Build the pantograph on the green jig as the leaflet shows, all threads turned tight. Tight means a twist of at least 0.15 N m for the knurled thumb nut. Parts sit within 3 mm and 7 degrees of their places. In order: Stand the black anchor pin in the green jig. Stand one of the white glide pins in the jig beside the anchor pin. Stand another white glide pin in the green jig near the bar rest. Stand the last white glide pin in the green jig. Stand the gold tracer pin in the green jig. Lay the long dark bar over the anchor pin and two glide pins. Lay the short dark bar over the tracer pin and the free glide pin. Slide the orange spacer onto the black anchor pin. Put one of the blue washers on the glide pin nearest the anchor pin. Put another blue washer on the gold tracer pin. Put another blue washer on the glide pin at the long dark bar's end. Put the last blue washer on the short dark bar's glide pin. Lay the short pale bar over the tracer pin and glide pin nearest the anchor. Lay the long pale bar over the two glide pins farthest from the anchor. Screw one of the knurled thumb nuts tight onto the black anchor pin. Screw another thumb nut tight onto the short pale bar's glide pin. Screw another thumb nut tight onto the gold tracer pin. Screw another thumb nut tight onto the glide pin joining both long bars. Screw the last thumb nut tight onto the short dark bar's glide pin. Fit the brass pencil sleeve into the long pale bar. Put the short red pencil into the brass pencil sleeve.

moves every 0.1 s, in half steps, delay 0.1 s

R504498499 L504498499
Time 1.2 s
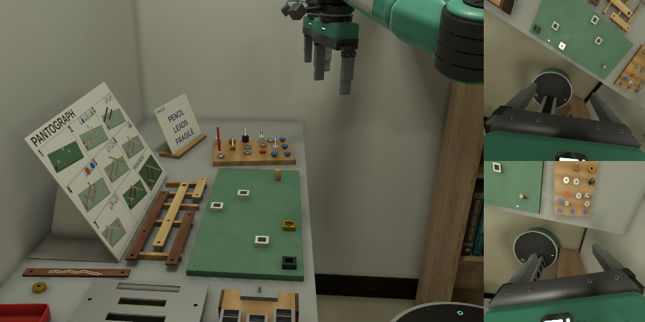C524 R547579590501600499469501595110e599476651 L541567496500600501470499595110e575529411

B503503499
B510509498
B520519495
B530528493
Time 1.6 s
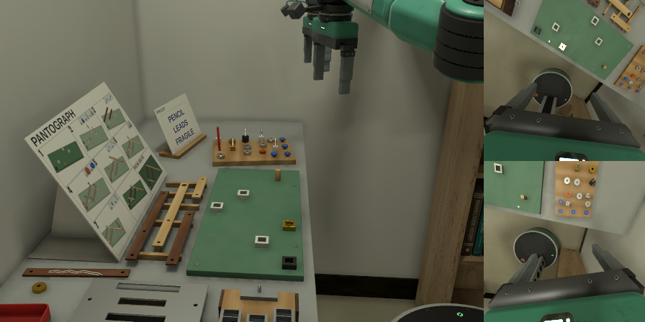C524 R546579589501600499470502595110e598476650 L540567495500600500471500596110e574529409

B539535491
B544540491
B547543490
B547542489
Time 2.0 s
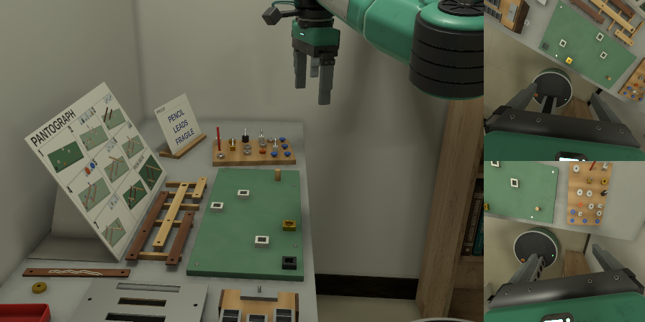C524 R536579571501600499472501596110e591476634 L528567477500600501473499596110e562529393

B545540489
B540536491
B533530493
B525523495
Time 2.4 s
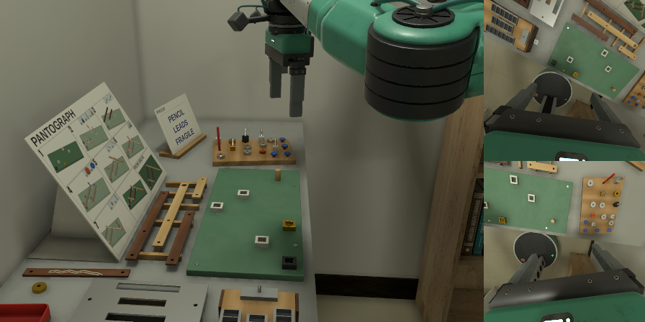C524 R525579554501600499475501597110e582475614 L514567460500600501476499597110e545529375

B515514497
hold
hold
hold
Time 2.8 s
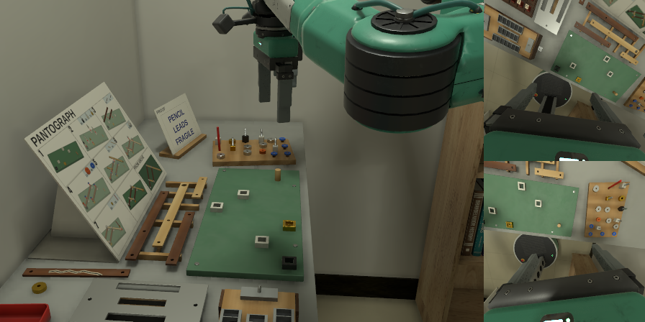C524 R522578549501600499476501597110e579475606 L510567455500600501476499597110e539529368

hold
R498498494
hold
hold
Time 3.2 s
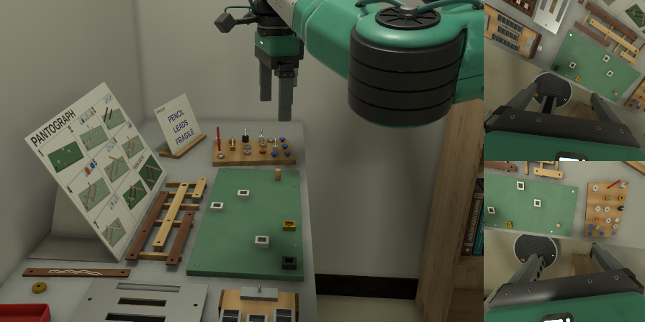C524 R522579549501600499476501597110e578476607 L511567456500600501476499597110e539529368

hold
hold
hold
R502498499500500500460
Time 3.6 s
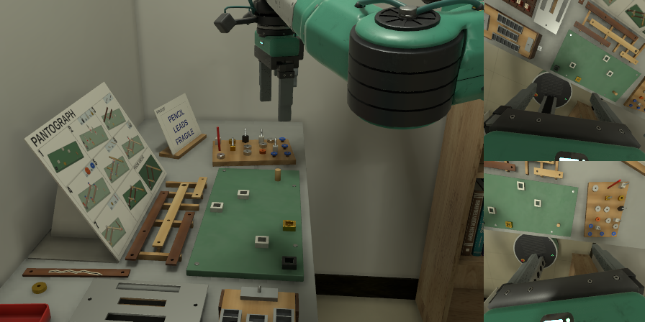C524 R522579550501600499476501597110e578476607 L511567456500600501477499597110e539529368

R496494512500506500460 L504488486
R489492531500514500460 L507474472
R481500555501524502460 L514456455
R473514577503532501469 L518442441
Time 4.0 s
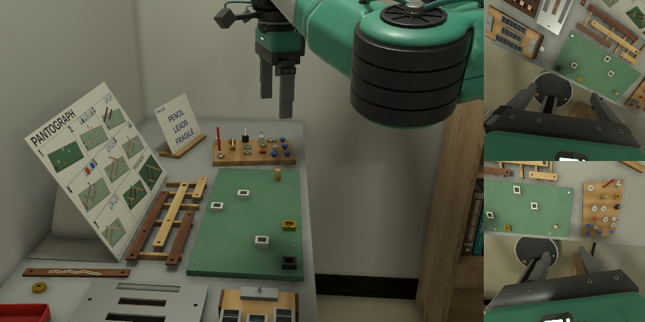C524 R520578554501600499482501598048e580475607 L511564452500600501477499597110e539528366

R469524589502538499500 L519434430
R466530592500540500500 L517432427
R464534593501540502500 L517430427
R464534594503540501500 L519428426
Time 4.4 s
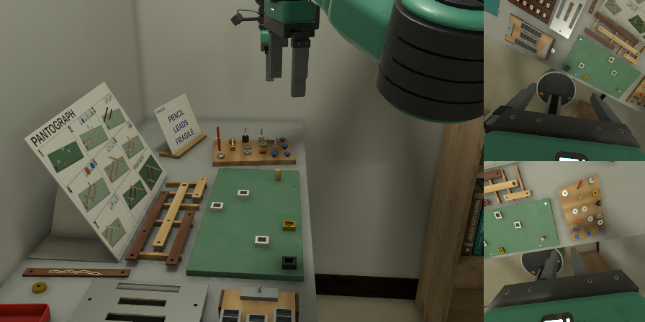C524 R512584572501600498510501600027e581476608 L515550438500600501476499597110e543523355

R467534596503540501500 L521428425
R466534594503540501500 L520432428
R466540592503540501500 L519440437
R466548592503540501500 L514448447
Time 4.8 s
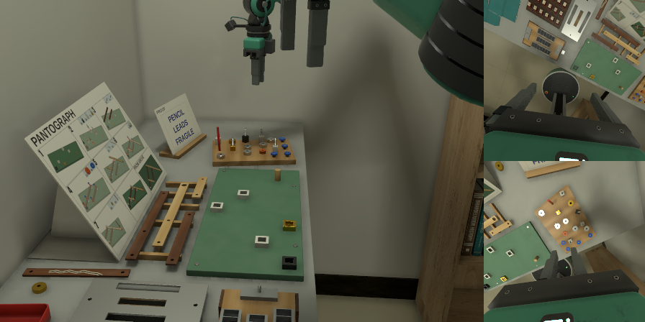C524 R504592592501600499538500592027e580482610 L519536423499600501477499597110e549516343

R469564584503534501500 L510462461
R474578572501530502500 L509474471
R483584550501522502500 L507486483
R491580530503514501500
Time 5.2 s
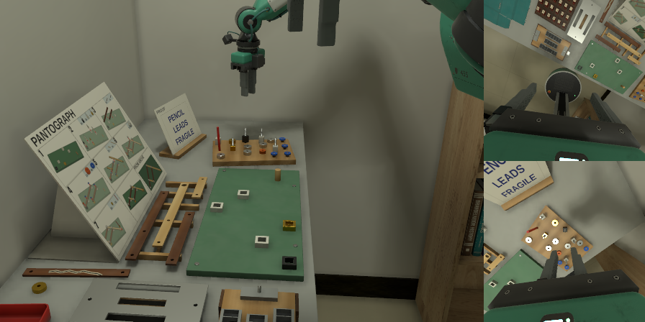C524 R498607609500600499559500580027e577498613 L520529416500600501477499597110e553512337

R498564513503506501500 L503498497
R501544504
R502520499
hold
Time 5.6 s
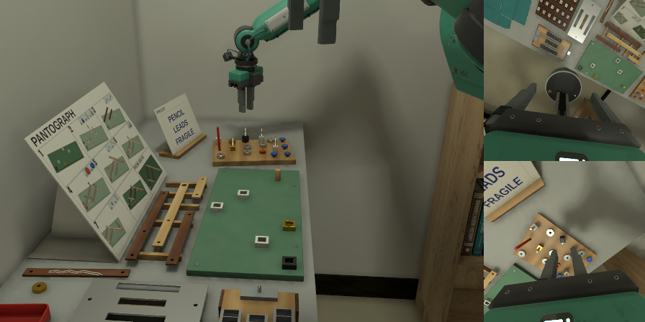C524 R496619612500600500563500578027e576513615 L520529415500600501477499597110e554512337

hold
hold
R504506499e502520499 L504506499e499508503
R504520499e500536500 L504520499e499524503
R501532497e500546500 L504534499e499536503
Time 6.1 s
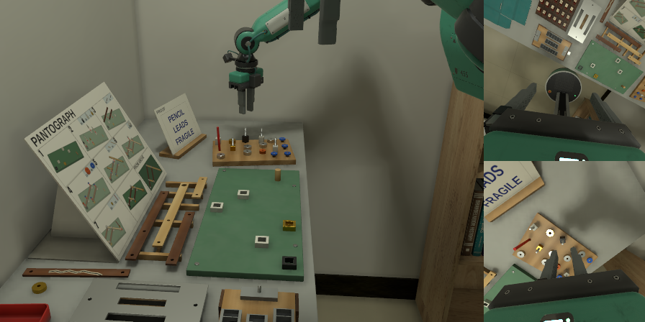C524 R496620611500600500563500578027e576515615 L520529415500600501477499597110e554513337

R501532497 L501534497
R502520499e498532501 L501522497e497526503
Le497516503
Re498512501 Le499504503
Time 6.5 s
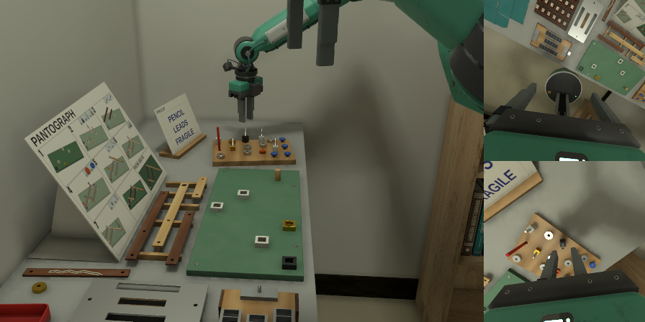C524 R496627611500600500563500578027e576522615 L520536415500600500477499597110e554519337

Re500510500 Le499498503
hold
hold
R503504497500504500500
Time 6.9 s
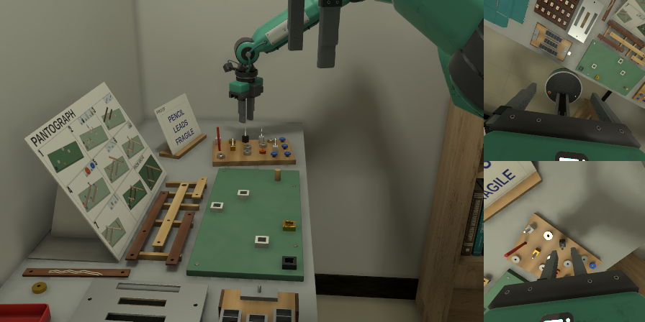C524 R496627611500600500563500578027e576522615 L520536415500600501477499597110e554519337

R503510495500508500500
R502522493500510500500
R501536496500508500500
R501542496500506500500
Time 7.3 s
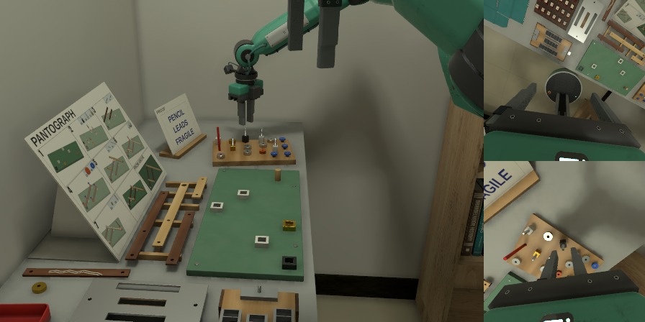C524 R496631611500600500567500575027e576528615 L520536415500600501477499597110e554519337

R503538497
R504528499
R504520499
R502514499
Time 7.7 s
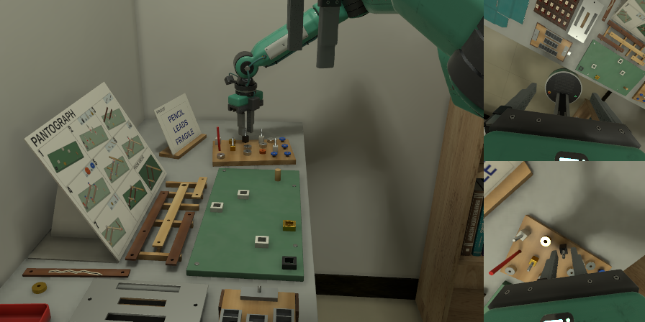C524 R496638610500600500568500573027e576535614 L520536415500600501477499597110e554519337

R502506499
R502502499
hold
R504498499
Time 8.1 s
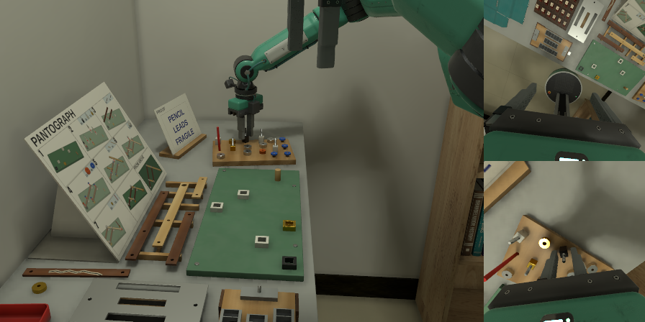C524 R496640610500600500568500573027e576536614 L520536415500600501477499597110e554519337

hold
hold
hold
R501498497500500500473
hold
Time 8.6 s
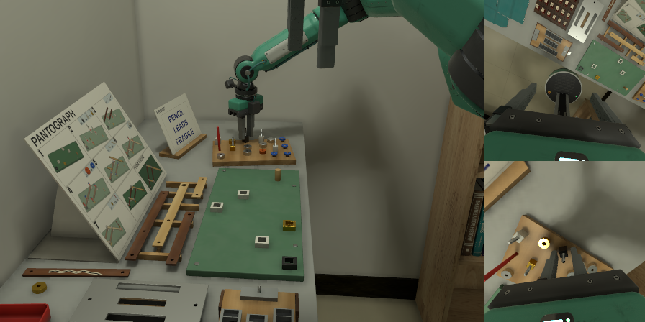C524 R496640610500600500568500573027e576536614 L520536415500600501477499597110e554519337

hold
hold
R503486497
R505468490
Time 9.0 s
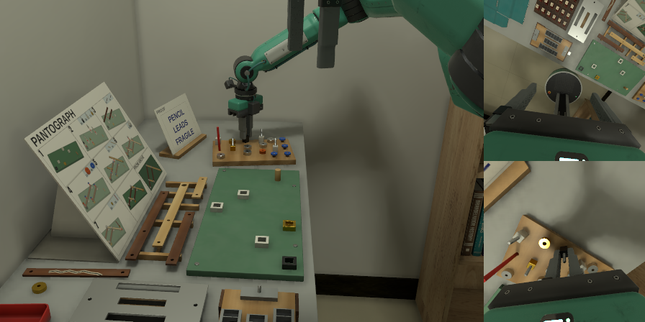C524 R496640610500600500568500573015e576537614 L520536415500600501477499597110e554519337

R506452468501496502500
R511452433500492500500
R514462404500488500500
R517476389500488500500
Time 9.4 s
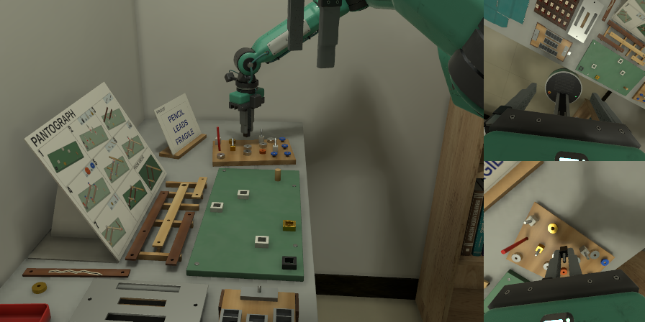C524 R497632601500600500565500576015e576529615 L520536415500600500477499597110e554519337

R518488384500486500500
R517496382497486499500
R517496382497486499500
R518496384500488500500
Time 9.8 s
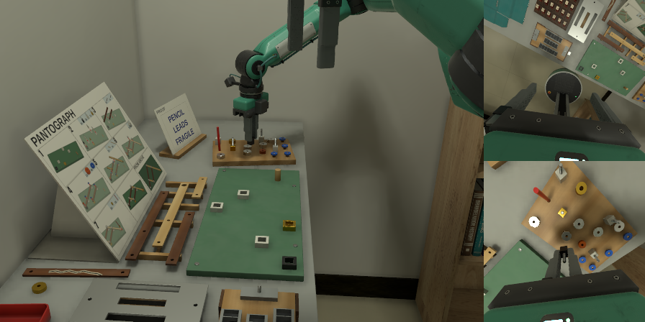C524 R501630577500600500557500582015e576531615 L520536415500600501477499597110e554519337

R518496384500488500500
R518496384498486501500
R518498384498486501500
R520498384500486500500
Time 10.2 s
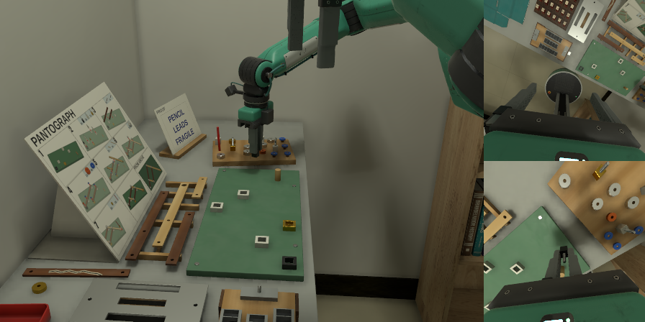C524 R504629553500600500549500587015e574546612 L520536415500600501477499597110e554519337

R518496384500488500500
R517496382499486498500
R518496384499486498500
R520498384500486500500
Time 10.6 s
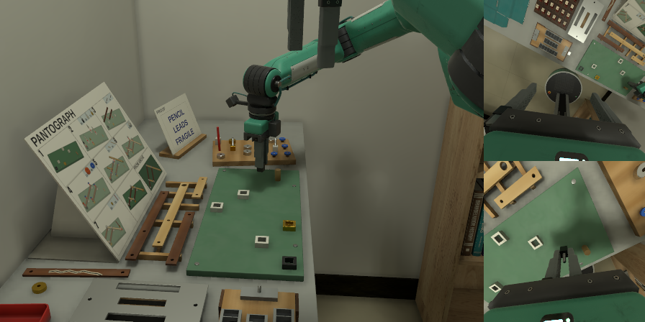C524 R508629529500600500540500592015e568563603 L520536415500600500477499597110e554519337

R518498384500488500500
R518496384498488501500
R517496382498486501500
R518496384500486500500
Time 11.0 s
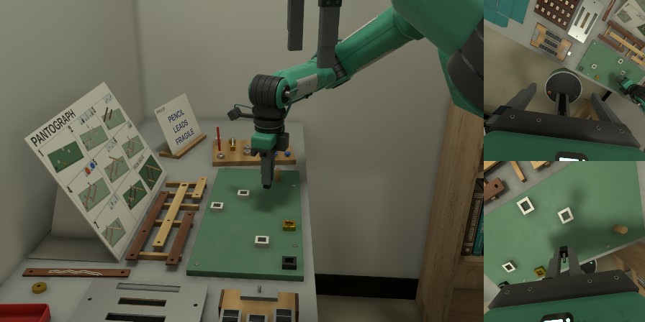C524 R511628505500600500531500595015e558579589 L520536415500600500477499597110e554519337

R518496384500486500500
R518496384500486500500
R518496384500486500500
R518496384500488500500
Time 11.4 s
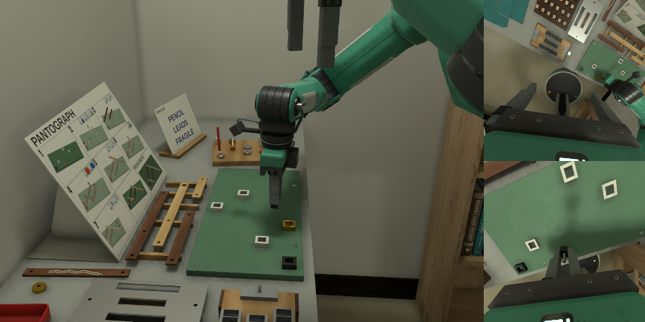C524 R515628481500600501521499598015e548589570 L520536415500600500477499597110e554519337

R518496384498488501500
R518498384498486501500
R517504393498486501500
R515510406500488500500
